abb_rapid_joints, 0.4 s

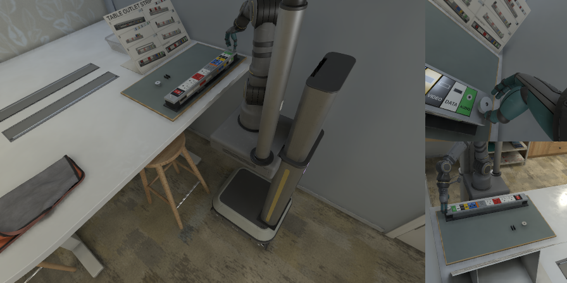R joints 64 5 13 110 30 37 -51, 380 -300 1079, 0 1 -100, 94 -34 0, 33, tips 8 15 104, 18 61 105, 3 61 105. Torso joints 585. Base. Camera -219 618 1607, 42 -48 -77, -80 -59 -6
MoveAbsJ [64.3,4.6,13.1,109.9,29.5,37.0,-50.6], vmax, fine, tool0;
g_MoveTo 33.4;
Set_thumb [7.8,14.6,104.2];
Set_index [17.8,60.7,105.5];
Set_middle [3.5,60.5,104.8];
Set_torso [584.7];
Set_base [0.0,0.0,0.0];

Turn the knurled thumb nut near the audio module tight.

MoveAbsJ [63.2,-1.9,13.6,117.0,31.4,35.9,-50.2], vmax, fine, tool0;
g_MoveTo 27.5;
Set_thumb [15.7,20.2,104.4];
Set_index [17.9,59.8,105.0];
Set_middle [3.6,60.5,105.3];
Set_base [0.1,0.0,0.0];
